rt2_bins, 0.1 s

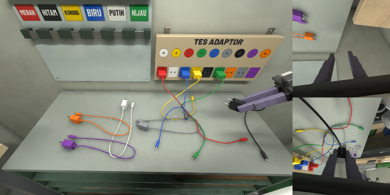R 348 -422 181, 31 71 -63, -83 52 18, 23. L 484 370 214, 70 2 -71, -3 100 0, 40. Base. Head -16 43. Camera 150 -23 502, 70 -20 -68, -28 -96 0

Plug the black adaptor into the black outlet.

0 135 131 132 142 134 109 255 128 128 128 128 128 128 174 128 128 128 128 128
